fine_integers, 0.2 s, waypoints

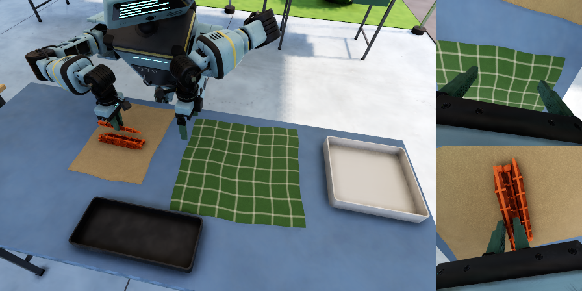R 491 -2 73, 0 0 -100, 100 -2 0, 16. L 482 288 148, 0 0 -100, -100 0 0, 110. Base. Camera 1051 514 750, -63 -14 -76, -24 97 3
49064,-228,7291,-22419,-21973,21,1572,48220,28753,14826,-22191,22197,62,11000,0,0,0

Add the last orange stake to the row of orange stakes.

49096,302,4591,-22108,-22258,-76,974,48218,28685,14852,-22190,22199,58,11000,2,-3,-2
